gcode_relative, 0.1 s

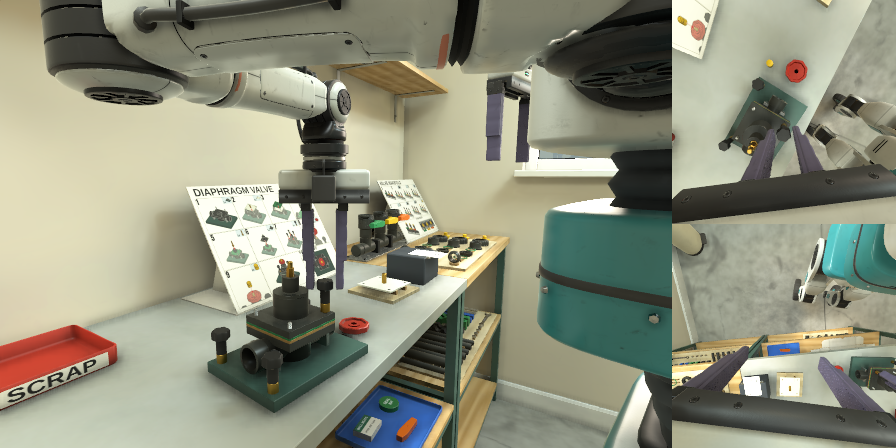R 322 -280 1149, 0 0 -100, 0 100 0, 128. L 419 124 953, 0 0 -100, -68 -73 0, 32. Base. Camera 11 480 1113, 73 -67 -13, -68 -73 0

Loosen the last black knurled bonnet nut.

T2 G91 G1 X0.0 Y0.0 Z0.0 A0.0 B0.0 C0.0 S15.4
